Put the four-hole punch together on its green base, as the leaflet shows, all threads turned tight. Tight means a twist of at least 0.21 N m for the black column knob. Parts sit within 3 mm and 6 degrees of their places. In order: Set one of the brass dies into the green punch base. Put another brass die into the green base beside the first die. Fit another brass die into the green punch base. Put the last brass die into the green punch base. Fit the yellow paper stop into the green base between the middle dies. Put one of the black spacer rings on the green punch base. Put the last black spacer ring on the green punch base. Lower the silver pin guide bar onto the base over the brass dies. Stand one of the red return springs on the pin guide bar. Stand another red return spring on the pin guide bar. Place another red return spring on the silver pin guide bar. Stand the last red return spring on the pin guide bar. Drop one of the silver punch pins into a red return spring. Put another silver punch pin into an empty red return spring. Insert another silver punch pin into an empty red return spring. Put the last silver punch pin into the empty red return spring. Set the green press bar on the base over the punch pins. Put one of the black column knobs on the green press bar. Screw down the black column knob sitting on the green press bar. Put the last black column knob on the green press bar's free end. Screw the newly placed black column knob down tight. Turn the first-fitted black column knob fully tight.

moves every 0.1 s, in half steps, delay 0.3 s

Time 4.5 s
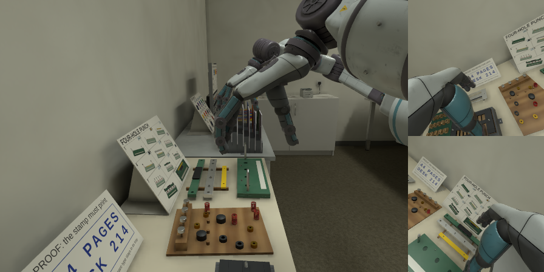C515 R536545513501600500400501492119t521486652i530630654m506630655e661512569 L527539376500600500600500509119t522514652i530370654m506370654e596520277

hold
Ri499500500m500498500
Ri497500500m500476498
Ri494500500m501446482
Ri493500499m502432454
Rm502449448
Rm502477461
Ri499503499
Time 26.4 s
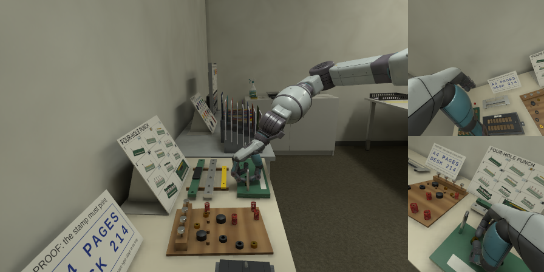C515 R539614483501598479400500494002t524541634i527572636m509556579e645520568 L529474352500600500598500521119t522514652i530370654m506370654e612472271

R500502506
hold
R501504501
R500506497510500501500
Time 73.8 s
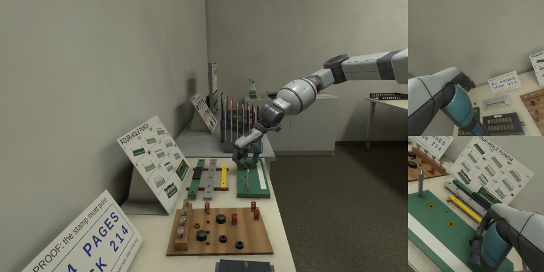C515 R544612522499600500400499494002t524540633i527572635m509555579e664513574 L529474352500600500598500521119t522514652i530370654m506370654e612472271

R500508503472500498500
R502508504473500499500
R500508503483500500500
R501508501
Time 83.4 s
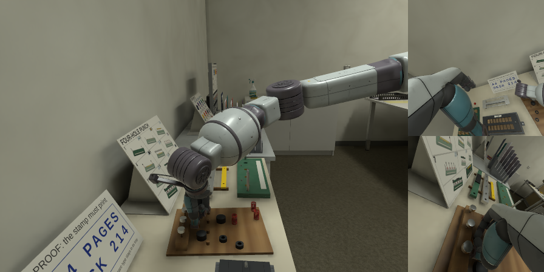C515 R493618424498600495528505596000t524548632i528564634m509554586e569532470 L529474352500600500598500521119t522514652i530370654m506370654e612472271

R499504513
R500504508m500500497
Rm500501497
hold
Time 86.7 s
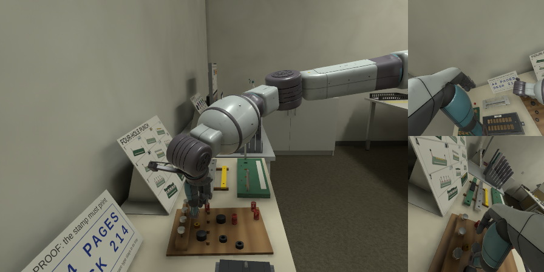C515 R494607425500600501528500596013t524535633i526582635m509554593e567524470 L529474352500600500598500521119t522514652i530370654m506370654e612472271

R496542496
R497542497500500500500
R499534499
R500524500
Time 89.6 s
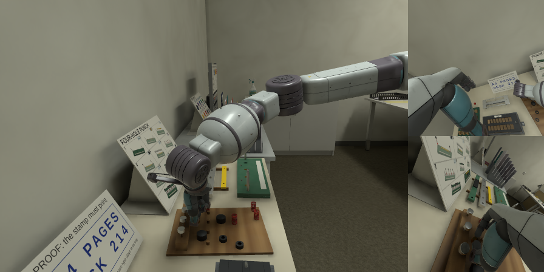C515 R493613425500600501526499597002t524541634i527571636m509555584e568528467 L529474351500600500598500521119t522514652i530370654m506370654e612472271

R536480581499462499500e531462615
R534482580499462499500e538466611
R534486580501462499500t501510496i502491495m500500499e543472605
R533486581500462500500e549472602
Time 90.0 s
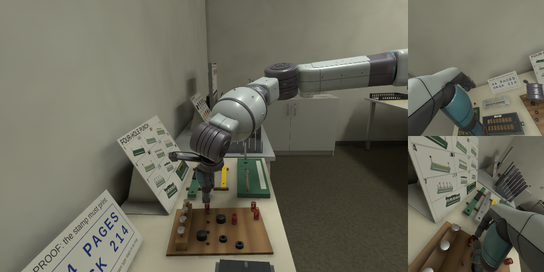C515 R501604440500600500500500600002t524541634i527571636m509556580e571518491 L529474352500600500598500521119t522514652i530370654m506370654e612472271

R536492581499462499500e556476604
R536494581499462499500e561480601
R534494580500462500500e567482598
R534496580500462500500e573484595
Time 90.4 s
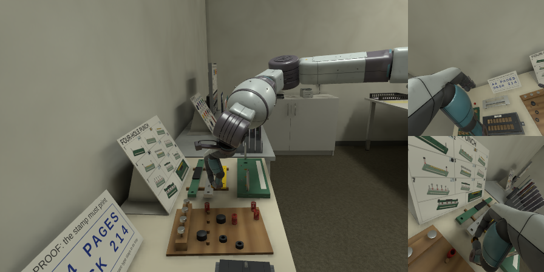C515 R508601457500600501472499596002t524541634i527571636m509556579e580511513 L529474351500600500598500521119t522514652i530370654m506370654e612472271

R536498578500462500500e580488593
R534498580500462500500e584494586
R536500581500462500500e591492584
R536500581499462499500
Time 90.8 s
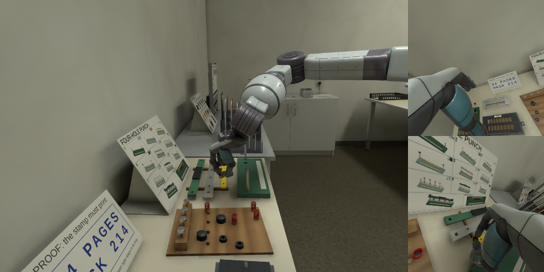C515 R516600474500600501446500584002t524541634i527571636m509556579e594507534 L529474352500600500598500521119t522514652i530370654m506370654e611472271

R536504581499462499500
R533502581499462501500
R533504581499462501500
R534506583499462501500e607502556
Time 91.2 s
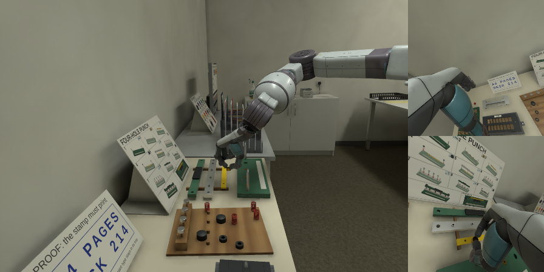C515 R523600491501600501425500566002t524541634i527571636m509556579e613506551 L529474352500600500598500521119t522514652i530370654m506370654e611472271

R534506583499462501500
R536506581497462500500
R536508581499462499500
R534510583500462500500
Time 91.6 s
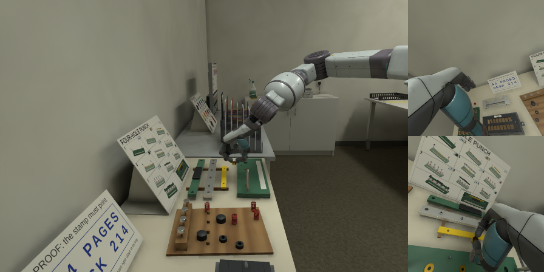C515 R531601507500600501409500542002t524541634i527571636m509556579e636507565 L529474352500600500598500521119t522514652i530370654m506370654e611472271

R531514583499464501500
R533516581497464500500
R533520581499462499500
R533526576499464499500
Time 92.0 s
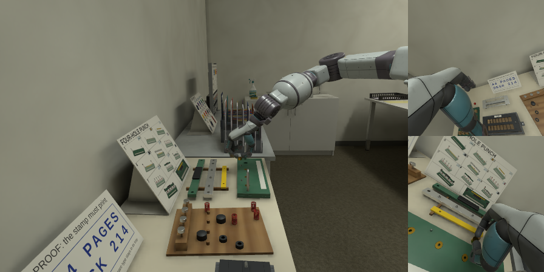C515 R538603524501600501401500515002t524541634i527571636m509556579e657510572 L529474352500600500598500521119t522514652i530370654m506370654e611472271

R522532555499476501500
R512534531499486501500
R505524513
Rt501508496i501492496m500500499
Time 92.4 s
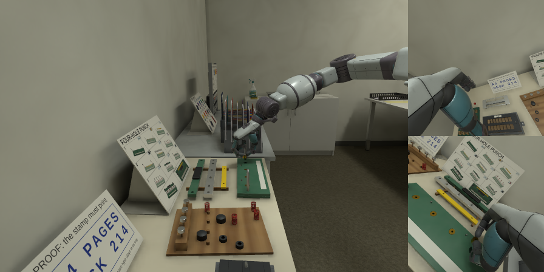C515 R545607538501600501400501491002t524541634i527571636m509556579e672512575 L529474352500600500598500521119t522514652i530370654m506370654e611472271

Rt501506497i501494497
Rt501505498i501495498
hold
Rt500505498i501495497m500500501
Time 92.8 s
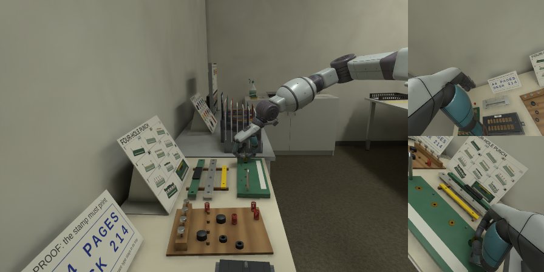C515 R546612543500600500401500485002t524541634i527571636m509556579e673512575 L529474351500600500598500521119t522514652i530370654m506370654e611472271

R500502500494500497500
R500506500484500496500
R500510503476500496500
R502514504472500495500
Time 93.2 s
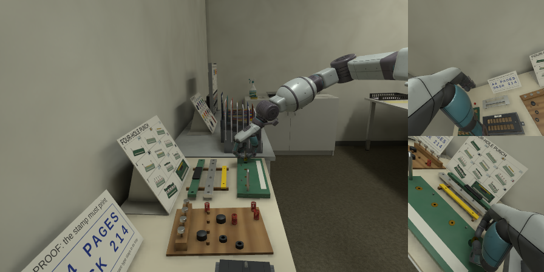C515 R547611543500600500401500485002t524541634i527571636m509556579e673512575 L529474352500600500598500521119t522514652i530370654m506370654e611472271

R500512503476500496500
R499508501t501506497
R499506501t501505498
hold
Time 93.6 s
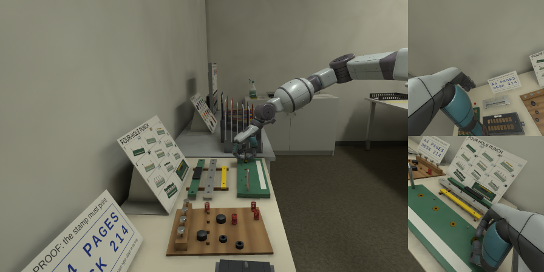C515 R547614542504598483401501485003t524540634i527571636m509556579e672512575 L529474352500600500598500521119t522514652i530370654m506370654e611472271

R499502501
R500502503
R500504503
R500504503
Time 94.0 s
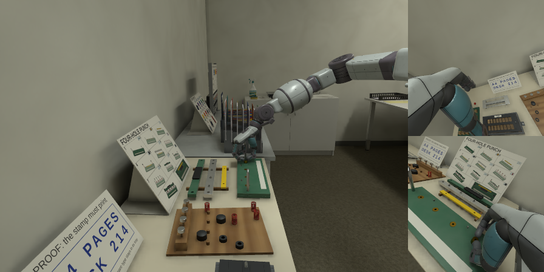C515 R547615542504598480401501485003t524540634i527571636m509556579e671512575 L529474351500600500598500521119t522514652i530370654m506370654e611472271

R500504500504500501500
R501504496516500504500
R501502493524500504500
R501500493528500505500
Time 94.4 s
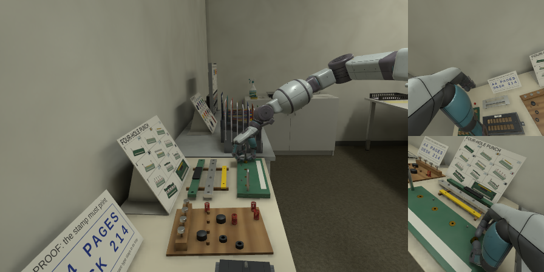C515 R546615543504598480401501485003t524540634i527571636m509556579e671512575 L529474352500600500598500521119t522514652i530370654m506370654e611472271

R500500494524500504500t500506497
Rt500505497
hold
hold
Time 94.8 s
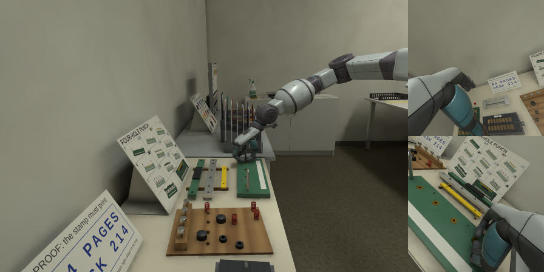C515 R547616542501600497401500485003t524540634i527571636m509556579e671512575 L529474352500600500598500521119t522514652i530370654m506370654e611472271

hold
R499498501
R497496503
R497498503
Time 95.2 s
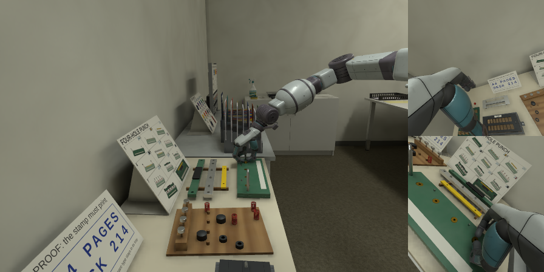C515 R547616542501600500401501485003t524540634i527571636m509556579e671512575 L529474352500600500598500521119t522514652i530370654m506370654e611472271

R499500501506500500500
R501502499516500501500
R501502496524500504500
R500502494526500505500
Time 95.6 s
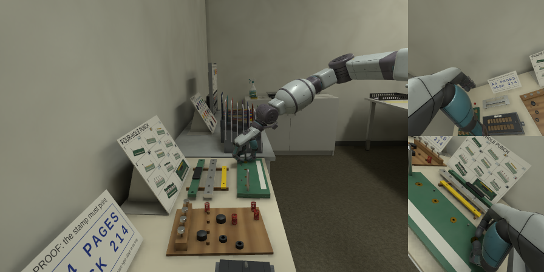C515 R546616543501600500401501485003t524540634i527571636m509556579e671512575 L529474352500600500598500521119t522514652i530370654m506370654e611472271

R498500496521500504500
Rt501506498
R500500500t501507498i501495498
R500500500t501508497i501494497
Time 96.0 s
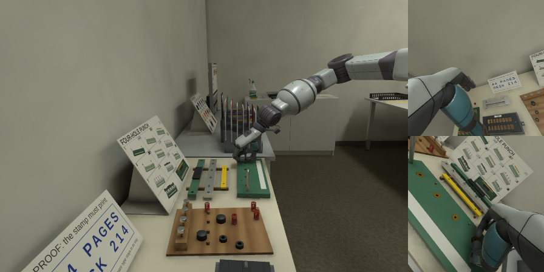C515 R546616543499599514401501485003t524540633i527571636m509556579e670512575 L529474351500600500598500521119t522514652i530370654m506370654e611472271

Rt501507497i501495497m500500499
Rt500504498i500497498
Rt500501500i500499500m500500501
Rt500499500i500501500m500500501
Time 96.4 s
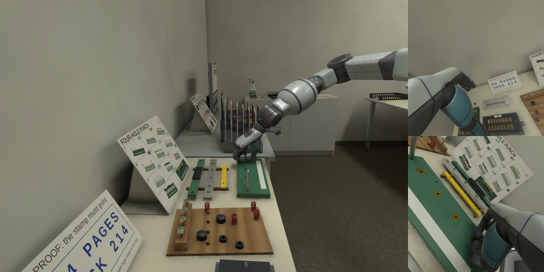C515 R546616543498598519401501485003t524540634i527571636m509556579e669512574 L529474352500600500598500521119t522514652i530370654m506370654e611472271

hold
Rt500498500i500502500
Rt500497500i499506500m500499505
Rt500499500m500500507
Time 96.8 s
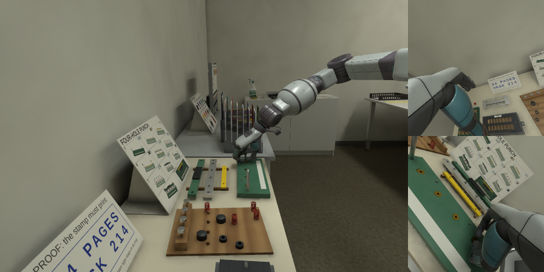C515 R546616543498598519401501485003t524540634i527571636m509556580e669512574 L529474352500600500598500521119t522514652i530370654m506370654e611472271

Rt500501499m500500507
Rm500500507
Rm500499506
Rm500499505
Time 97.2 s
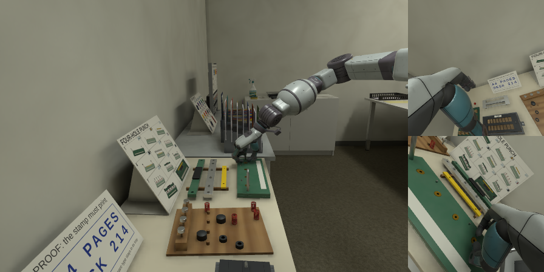C515 R546616543498598519401501485008t524538634i526577636m509555585e669512574 L529474352500600500598500521119t522514652i530370654m506370654e611472271

hold
hold
R500486500
R500472500
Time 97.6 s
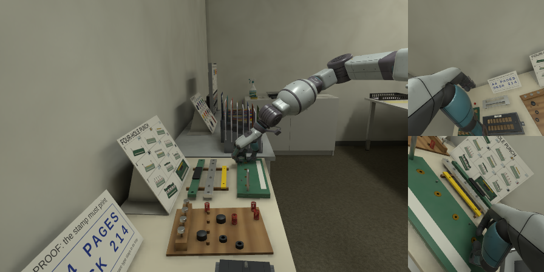C515 R546616543498598519401501485006t524539633i526577636m509554592e669512574 L529474352500600500598500521119t522514652i530370654m506370654e611472271

R500464500
R500466500
R500478500
hold
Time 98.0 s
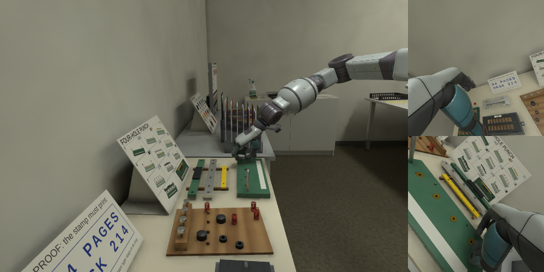C515 R546612543498598519401501485006t524539633i526577636m509554592e671512575 L529474352500600500598500521119t522514652i530370654m506370654e611472271

hold
hold
Rt500499501i500502502m500500501
Rt500492509i499512512m499502514
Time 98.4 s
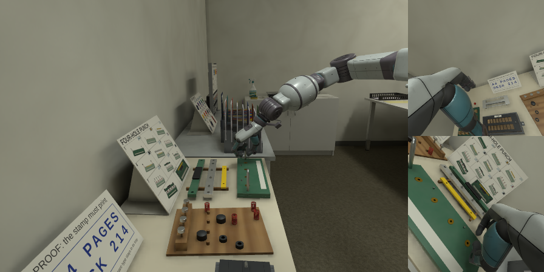C515 R546608543498598519401501485006t524539633i526577636m509554592e672512575 L529474351500600500598500521119t522514652i530370654m506370654e611472271

Rt500472519i500532519m498515539
Rt499457519i505544516m499550557
Rt498458510i507536506m501566547
Rt499474501i507518500m502555523
Rt498488498i504508498m502534504
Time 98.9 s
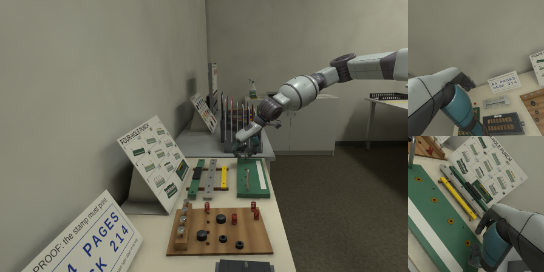C515 R546608543498598519401501485022t524530642i525591648m508555608e672512575 L529474352500600500598500521119t522514652i530370654m506370654e611472271

Rt499494499m501516500
hold
hold
hold
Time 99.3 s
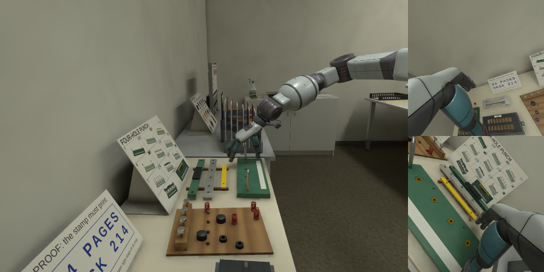C515 R546608543498598519401501485115t523489653i533627655m509622655e672512575 L529474352500600500598500521119t522514652i530370654m506370654e611472271

hold
R500486500t500508502i500495501m500497500
R499472499t500511502i500491501m500493500
R493470490500502500500t500514501i500489500m500490499
R485478480497504500500t499512500i500489500m500489500
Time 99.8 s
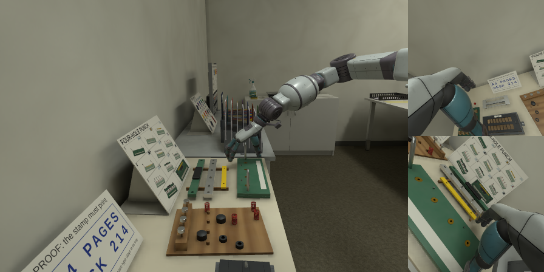C515 R546608543498598519401501485119t522486652i533629654m509630655e672512575 L529474352500600500598500521119t522514652i530370654m506370654e611472271

R480486475496504502500t499509500i500490500m500489500
R477490475496506502500t499509500i500489500m500489500
R477492475496506502500t500510500i500489500m500489500
R478492474496504502500t500511500i500489500m500489500
